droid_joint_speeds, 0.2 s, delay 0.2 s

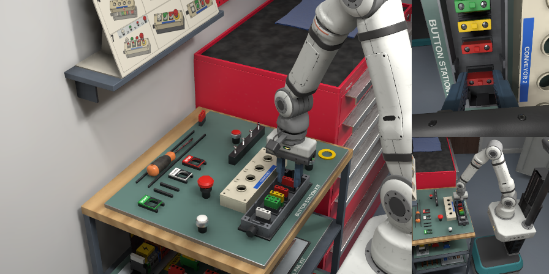R joints 25 21 134 1 24 64, 392 -154 849, 1 0 -100, 100 0 1, 33. Torso joints 462. Base. Camera -116 1024 1799, 45 -71 -54, -85 -52 -3

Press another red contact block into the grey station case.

[0.01, 0.00, 0.00, 0.00, 0.01, -0.01, 1.00, 0.003, 0.000, 0.000, 0.00]
